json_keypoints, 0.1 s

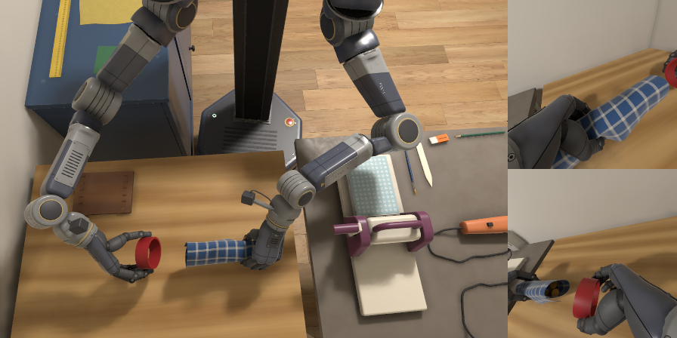R 641 -221 95, -28 76 -58, 95 13 -28, 68, tips 15 5 124, 21 89 126, 4 88 125, -13 83 122, -28 85 109. L 614 17 47, 6 -44 -89, -100 -5 -5, 22, tips 18 -24 124, 21 -64 125, 3 -58 127, -13 -60 120, -28 -59 109. Base. Camera 714 11 939, -35 1 -94, -8 100 4
{"right": {"points": [673.9, -313.0, 165.2, 598.6, -227.1, 107.7, 682.6, -215.8, 82.6], "thumb": [14.7, 5.4, 124.5], "index": [21.3, 89.4, 125.5], "middle": [3.7, 88.2, 125.2], "ring": [-12.5, 83.2, 121.8], "little": [-27.7, 84.8, 109.3]}, "left": {"points": [606.4, 70.7, 154.6, 592.8, 16.5, 46.3, 635.2, 18.5, 48.3], "thumb": [17.9, -23.7, 123.9], "index": [20.9, -64.1, 124.9], "middle": [3.1, -58.3, 126.6], "ring": [-12.7, -60.1, 120.2], "little": [-27.8, -59.4, 109.5]}, "base": [0.0, 0.0, 0.000]}

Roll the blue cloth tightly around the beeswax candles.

{"right": {"points": [674.8, -306.7, 150.1, 606.6, -215.1, 98.2, 676.1, -205.0, 76.7], "thumb": [15.1, 25.0, 123.5], "index": [21.0, 76.5, 125.7], "middle": [3.9, 81.2, 124.5], "ring": [-12.6, 83.0, 121.8]}, "left": {"points": [606.2, 75.0, 156.3, 600.8, 16.0, 51.0, 627.9, 17.4, 52.4], "thumb": [17.9, -51.3, 115.4], "index": [20.6, -48.8, 119.9], "middle": [4.3, -46.5, 121.4], "ring": [-12.7, -60.7, 120.2], "little": [-27.4, -58.4, 109.2]}}
